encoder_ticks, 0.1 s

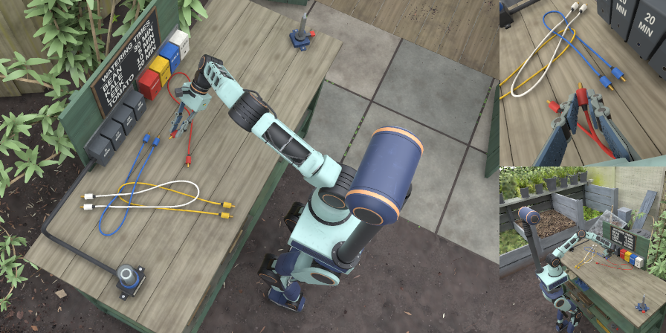R joints -1 61 -37 76 74 79 -132, 641 -38 102, 17 60 -78, 96 -27 0, 18. Torso joints 390. Base. Camera 65 707 1777, 15 -40 -90, -89 -46 6
2033,2741,1628,2916,2888,2942,547,18,390,0,0,2048

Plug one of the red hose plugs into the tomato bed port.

2012,2694,1613,3017,2962,2845,615,0,389,0,0,2048
